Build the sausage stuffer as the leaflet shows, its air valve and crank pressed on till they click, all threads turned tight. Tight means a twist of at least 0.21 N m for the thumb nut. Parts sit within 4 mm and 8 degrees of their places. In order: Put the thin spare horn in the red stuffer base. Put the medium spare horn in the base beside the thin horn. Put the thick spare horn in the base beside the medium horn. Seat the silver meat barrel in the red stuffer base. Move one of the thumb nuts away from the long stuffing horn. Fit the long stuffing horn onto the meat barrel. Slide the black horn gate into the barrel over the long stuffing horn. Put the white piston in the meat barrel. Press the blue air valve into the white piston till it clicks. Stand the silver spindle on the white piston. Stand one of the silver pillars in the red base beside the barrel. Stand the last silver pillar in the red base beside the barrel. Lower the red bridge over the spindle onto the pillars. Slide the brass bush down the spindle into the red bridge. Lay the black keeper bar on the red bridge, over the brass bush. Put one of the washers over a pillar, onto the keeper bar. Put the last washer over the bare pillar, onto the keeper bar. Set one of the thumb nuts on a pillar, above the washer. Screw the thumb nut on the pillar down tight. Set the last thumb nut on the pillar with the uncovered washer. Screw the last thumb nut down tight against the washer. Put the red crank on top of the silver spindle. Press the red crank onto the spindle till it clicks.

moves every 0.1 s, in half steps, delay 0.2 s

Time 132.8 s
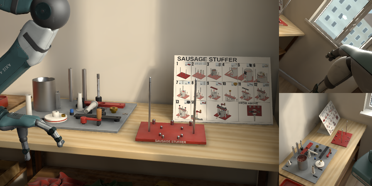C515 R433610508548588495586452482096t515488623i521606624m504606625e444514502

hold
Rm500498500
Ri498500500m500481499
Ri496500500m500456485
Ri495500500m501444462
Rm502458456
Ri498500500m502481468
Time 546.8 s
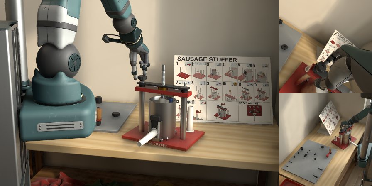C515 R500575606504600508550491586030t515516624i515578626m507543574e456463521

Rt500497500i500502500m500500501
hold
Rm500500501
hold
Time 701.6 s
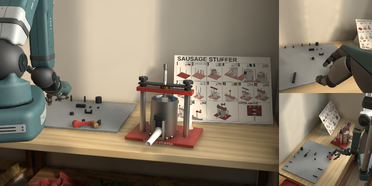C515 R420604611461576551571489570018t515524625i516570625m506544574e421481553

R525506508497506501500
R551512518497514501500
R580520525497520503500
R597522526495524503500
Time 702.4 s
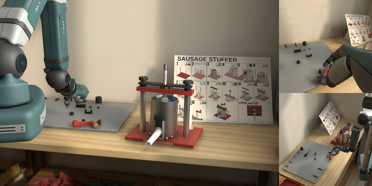C515 R439608617467577555582494557018t515523625i516570625m506544574e430485555

R566552502497514503500
R534552498497508501500
R512534495
R505514497
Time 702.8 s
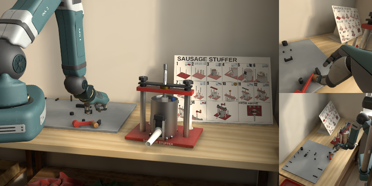C515 R457617619473578556589498545018t515523625i516570625m506544574e440492559

hold
hold
R498520506499500502500
R496542513501500503500
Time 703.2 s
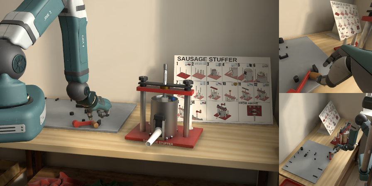C515 R458621619473578556590499544018t515523625i516570625m506544574e442496561

R495548517501500503500
R494540513
R496522507500498500500
hold
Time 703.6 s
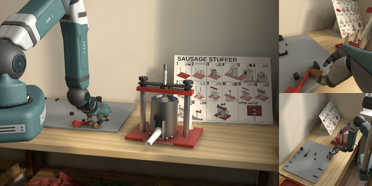C515 R458628621472578557590500544018t515523625i516570625m506544574e443502565

R500500500500500500500
hold
Rt500507500i500496500
hold
hold
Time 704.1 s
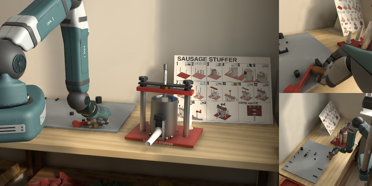C515 R457631622472578556589500545018t515524625i516570625m506544574e443505567

Rt500506499i500496500
Rt499500499
Ri499496500
Ri500496500
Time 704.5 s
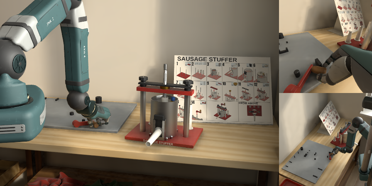C515 R457631622472578556589500545011t516529625i516566625m506544574e443505567

Ri500496500
Rt500499500
Rt500504499i500497499m500500499
Rt501508499i501494498m500500497
Rt501510498i501493498
Ri501492498m500500497
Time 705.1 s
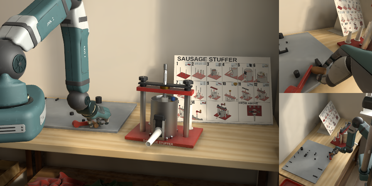C515 R457631622472578556589500545010t515528624i515561625m506544574e443505567

Rt500509498m500500497
Ri501491497m500500497
Rm500500497
hold
R500494500t501509498m500500497
R500484500
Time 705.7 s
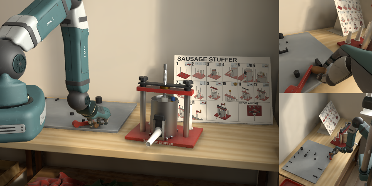C515 R457631622472578556589500545008t515529624i515561625m507544568e443505567

R499476502
R496472505i501492498m500500497
R496472507500498500500
R495474509
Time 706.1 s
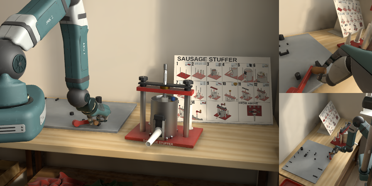C515 R457627622472578556589500545008t515529624i516560625m507544566e442502566

R495476511500498500500m500501499
R493478510
R493482508500498500500
R496490505
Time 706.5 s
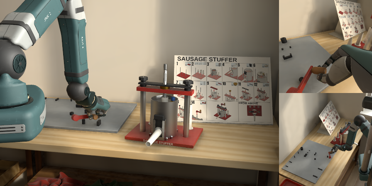C515 R456622624471578556589500546008t515529624i515561625m507545563e440498563

hold
hold
hold
hold
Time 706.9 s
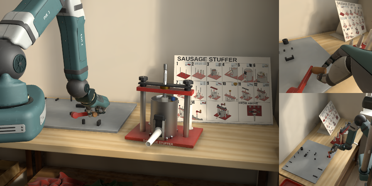C515 R455621625471578556588500547008t515529624i515561625m507545563e439496562

Rt502511497i502490497
Rt503517495i503484494
Rt503518494
Rt502519494i502483494
Rt502519494
Ri503483494
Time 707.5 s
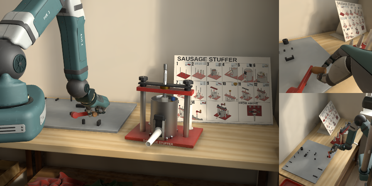C515 R455621625471578556588500547008t515530624i516560625m507545563e439496562

R498496499
R498480499
R500462500
R500448500
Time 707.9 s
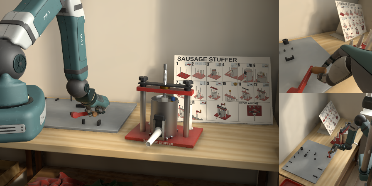C515 R455620625471578556588500547007t515530624i516560625m507545563e439496562

R500444500
R500442500
R500442500
R498444499498494493500
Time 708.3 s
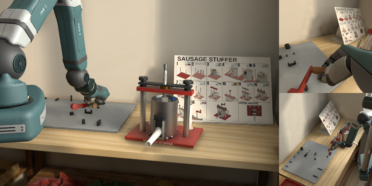C515 R455610625471578556589500547007t515530624i516560625m507545563e437488556

R499446502496488486500
R509446505492484479500
R519444506491484476500t504518494
R531446508491484474500
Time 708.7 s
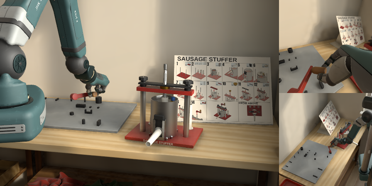C515 R456599625473581553586495551007t515530624i516560625m507545563e433480548

R541450509489484474500
R548452508489486474500
R550452509489486474500
R550450507490486472500
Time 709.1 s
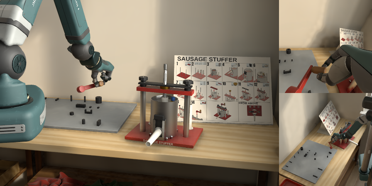C515 R463588627483588544577484561007t516530624i516560625m507545563e432475540

R549452505490486472500
R551452503489486474500
R551454503487486473500
R549454503487486473500
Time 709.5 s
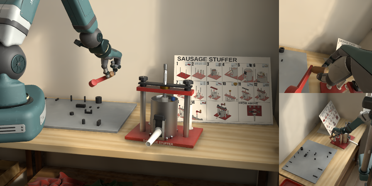C515 R472580628495593537568476569007t517530624i516560625m507545563e432472535

R550452501487486473500
R551452499487486473500
R553454498487486473500
R553454498485486474500
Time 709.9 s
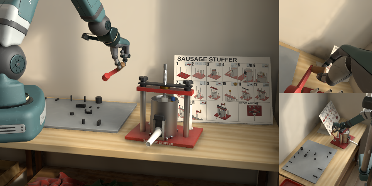C515 R484569628511595528554471579007t517530624i516560625m507545563e432470531

R551454497485486474500
R552454495487488475500
R552456493487488475500
R553456491485488474500
